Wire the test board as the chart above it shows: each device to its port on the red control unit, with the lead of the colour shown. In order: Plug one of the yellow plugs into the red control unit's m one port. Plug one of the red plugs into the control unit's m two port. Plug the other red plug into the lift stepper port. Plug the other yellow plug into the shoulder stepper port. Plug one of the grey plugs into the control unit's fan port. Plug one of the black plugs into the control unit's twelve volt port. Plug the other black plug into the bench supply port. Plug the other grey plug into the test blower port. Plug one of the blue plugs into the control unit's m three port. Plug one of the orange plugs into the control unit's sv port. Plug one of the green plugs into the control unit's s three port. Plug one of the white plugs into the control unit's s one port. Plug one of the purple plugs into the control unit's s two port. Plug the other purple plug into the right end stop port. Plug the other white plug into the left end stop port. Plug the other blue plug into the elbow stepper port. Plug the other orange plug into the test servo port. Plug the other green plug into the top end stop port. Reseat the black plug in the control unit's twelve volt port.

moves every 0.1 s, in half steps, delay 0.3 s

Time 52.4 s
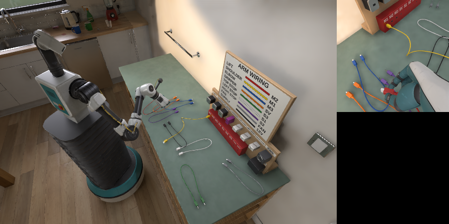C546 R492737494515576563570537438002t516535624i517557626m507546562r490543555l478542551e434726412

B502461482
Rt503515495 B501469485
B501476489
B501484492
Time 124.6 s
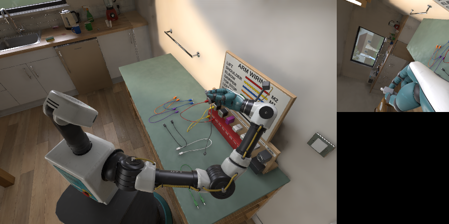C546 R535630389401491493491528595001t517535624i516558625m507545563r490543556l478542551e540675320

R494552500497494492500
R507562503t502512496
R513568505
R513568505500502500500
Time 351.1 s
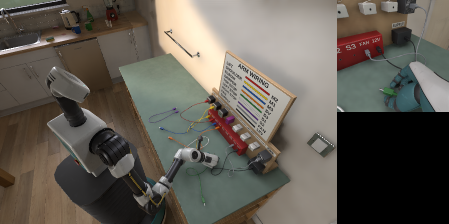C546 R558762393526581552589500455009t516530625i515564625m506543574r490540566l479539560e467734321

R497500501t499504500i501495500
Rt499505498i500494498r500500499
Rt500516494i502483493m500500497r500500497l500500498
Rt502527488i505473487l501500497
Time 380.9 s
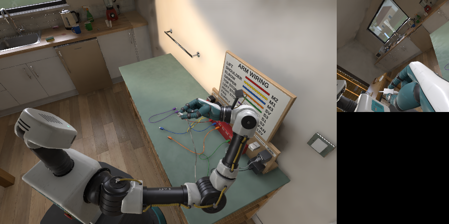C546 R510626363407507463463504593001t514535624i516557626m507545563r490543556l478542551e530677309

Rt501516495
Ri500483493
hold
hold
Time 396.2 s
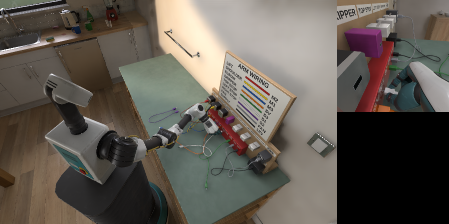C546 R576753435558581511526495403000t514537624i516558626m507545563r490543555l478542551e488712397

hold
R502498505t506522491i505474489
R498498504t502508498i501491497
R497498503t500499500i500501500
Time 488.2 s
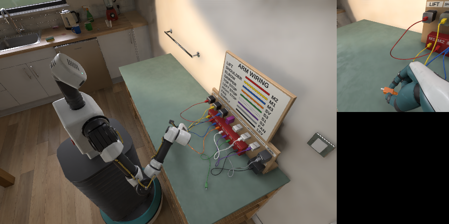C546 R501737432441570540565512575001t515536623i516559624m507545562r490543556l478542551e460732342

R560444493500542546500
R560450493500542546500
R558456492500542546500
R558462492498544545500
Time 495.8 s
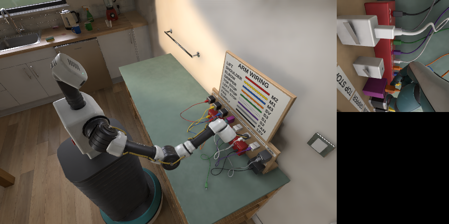C546 R579724430523508597490599494008t514532622i515567625m507545563r490543556l478542551e491708365

R486480470m499498504r500499505l500501504
R484460465m499499504l501499505
R478440465
R470432463496496494500i500499500r500500502
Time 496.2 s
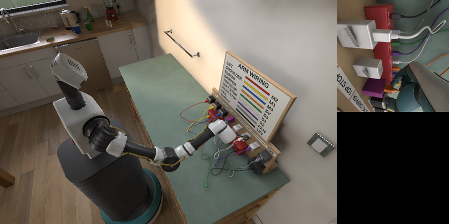C546 R578722427524508597490599494014t514527624i515570625m507543570r490539562l478540555e491709360

R462436460490494487500m500501502r500500501
R457462452481488479500
R452488443470482472500i500499500
R450508438464476467500
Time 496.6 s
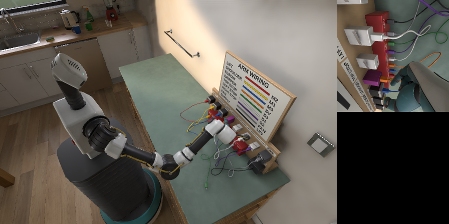C546 R571709418522512597496599489014t514526624i515569625m506543573r490540566l479539559e490708349

R451518436461474464500
R453522437458472465500
R458522441458470467500
R461522442457468469500
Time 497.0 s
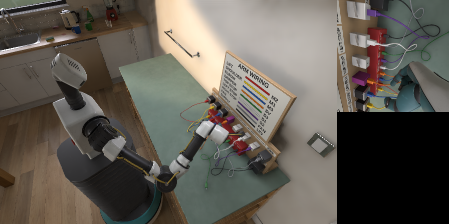C546 R562712407513530594518593468014t514526624i515569625m506543574r490540566l479539559e486706333

R463522443455468472500
R465520444454468474500
R468522447453468478500
R472524449452468480500
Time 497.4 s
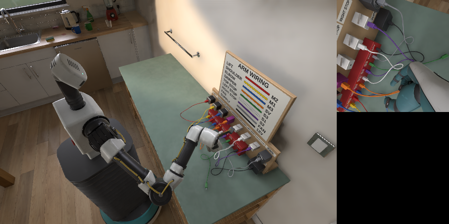C546 R554718394503557582546573449014t514526624i515569625m506543574r490540566l479539559e481701319

R473524450451466482500
R475524452452466486500
R478524454451468488500
R479526457450468490500
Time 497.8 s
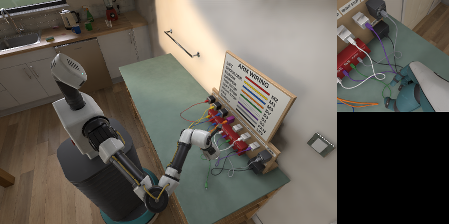C546 R547724382496581558568545442014t514526624i515569625m506543574r490540566l479539559e478695311

R481528457448468493500
R485528459448468495500
R488528460449470498500
R490528461448472500500
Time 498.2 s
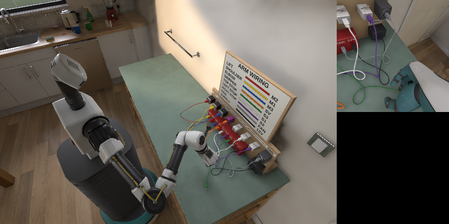C546 R543731371492597524583520448014t515526624i515568625m506543574r490540566l479539559e474705314

R491528464447472502500
R495528465446472505500
R500528465445474507500
R504530469448476506500
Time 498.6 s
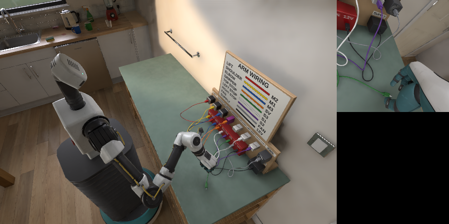C546 R541737361490599486593504462014t515526624i515568625m506543574r490540566l479539559e468720327

R506530474454480507500
R506524481467486506500
R505516489479492504500
R502508496488496502500
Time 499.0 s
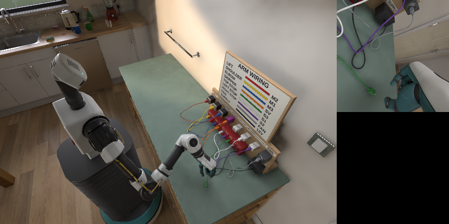C546 R542743353490586451598499478014t515526624i515568625m506543574r490540566l479539559e463729338

hold
hold
hold
hold
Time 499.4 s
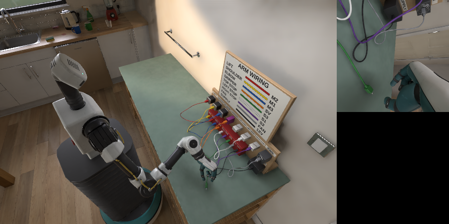C546 R542745351490581442598500482014t515526624i515568625m506543574r490540566l479539559e461731341

hold
R500498500
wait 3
R498510504
R498526506
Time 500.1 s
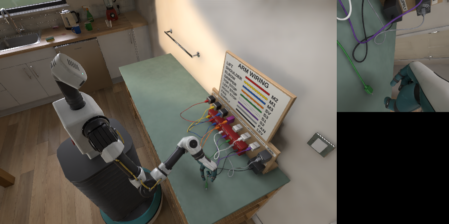C546 R543745351490581442598500482014t515526624i515568625m506543574r490540566l479539559e461731341

R497546507500498500500
R497556507
R497554503
R496544498502500501500
R497526497
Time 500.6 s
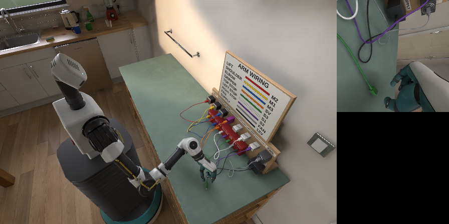C546 R543754352490581442599500483014t515526624i515568625m506543574r490540566l479539559e458733343

R496514498
hold
R497500501
hold
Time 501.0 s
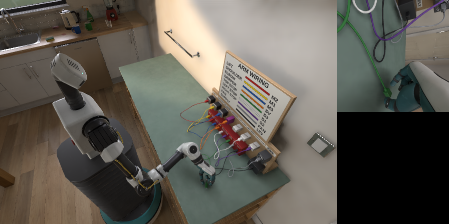C546 R542761351490581443598500483014t515526624i515568625m506543574r490540566l479539559e456734343

hold
R498498499498500499500t501505500i500495500
R499498497
Rt500505500i500495500
Rt500504500i500495500
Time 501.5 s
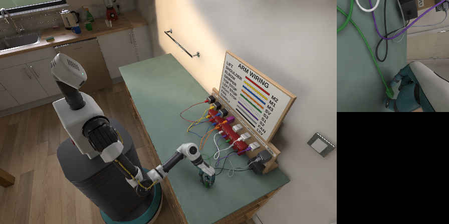C546 R542762351490581443599500483014t515526624i515568625m506543574r490540566l479539559e455734343

Rt500504500i500495500
Rt500504500i500494500
Rt500504500i501494500
hold
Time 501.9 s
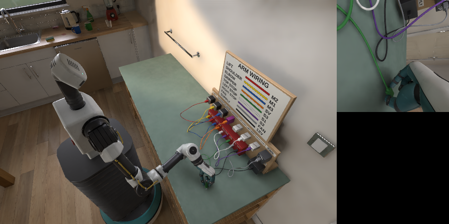C546 R542762351490581442599500483005t515533624i515562626m506543574r490540566l479539559e455734343

Rt501511496i502488495m500500499r500501499l500500499
Rt502522491i504478490m500500497r500500497l500500497
Rt503526488i505474487
Rt502518493i503483493m500500497r500500497l501501497
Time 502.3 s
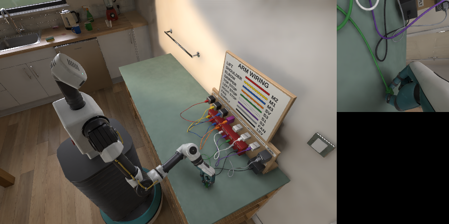C546 R542762351490581442599500483001t515535625i516558626m506543574r490540566l479539559e455734343

Rt502513495i502487495m500500497r500500497l501501497
R499494502t502513496m500500497
R499488502m500500497r500500497l500500498
R497474501m500500497r500500497l500500498
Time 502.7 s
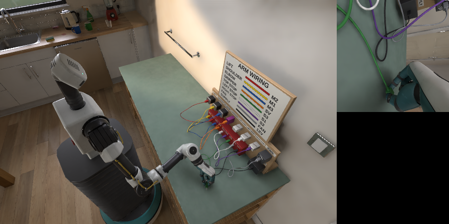C546 R542762351490581442599500483000t515536624i516558625m506544571r490540562l479540556e455734343

R496454500500498500500
R488434502500494504500m500500497r500501498l500501498
R476418505502486512500
R464418509503474519500m500500497
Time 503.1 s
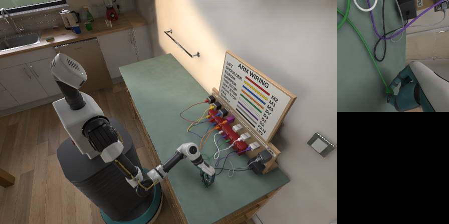C546 R542759351490581442599500483001t515535624i516558625m506544567r490540559l479540553e456734342

R454428515504464526500t502515495i502486495m500501498r499501499l500501499
R452444521506454531500t503519493i503483493m500501498
R460464529506450531500t503522492i504480492r499501499
R468478534507448529500t503524490i504477490r500502499
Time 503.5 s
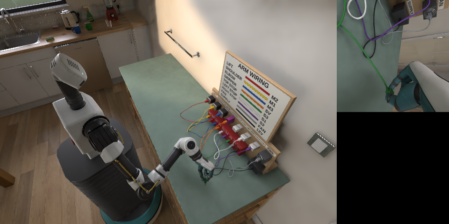C546 R536742353491581442599512500001t515535624i516558625m506544564r490541557l478541552e460729333

R477488540509446525500t503526488i503474487
R486490544510444522500t505528487i500471484
R491492546511444520500t508527488
R499490549511442515500t510527488i504471485
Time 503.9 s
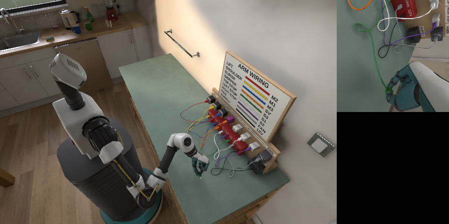C546 R530737359496582444588530537000t512537623i520558626m506545563r490543556l478542551e464719320

R505486554513442510500t510528487
R513482557517442507500
R520476561517442505500i506473486
R527472564517442501500
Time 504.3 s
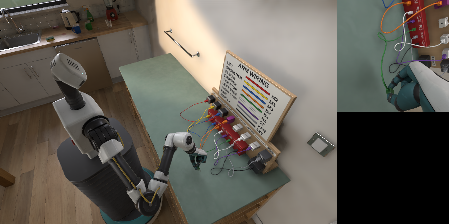C546 R530736367507586449566534567000t513536624i516557625m506545563r490543556l478542551e470705310

R535472567519442495500
R541472567520444493500
R547472568520444489500t502528487
R553472570521446485500
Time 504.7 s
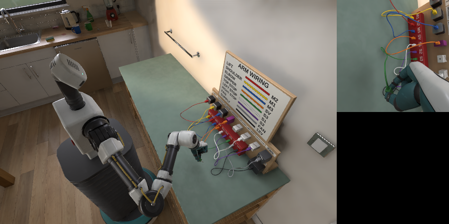C546 R535731379523591465532527591000t518536624i516557625m506545563r490543556l478542551e475700311

R558474568522450483500
R566474569523452481500
R571476569521456481500
R577478569520460478500
